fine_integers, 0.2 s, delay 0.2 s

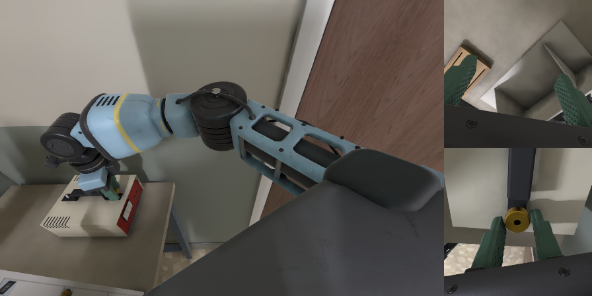R 515 80 120, 0 0 -100, 98 -21 0, 30. L 328 381 323, 0 0 -100, 0 -100 0, 90. Base. Camera 121 -42 565, 61 -36 -70, -51 -86 0
51508,8033,12015,24410,19732,46,3011,32836,38149,32270,31400,74,71,9000,0,0,0

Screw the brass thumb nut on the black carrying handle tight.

51739,8035,11960,18059,25710,12,11,32828,38142,32223,31401,72,55,9000,9,4,-1
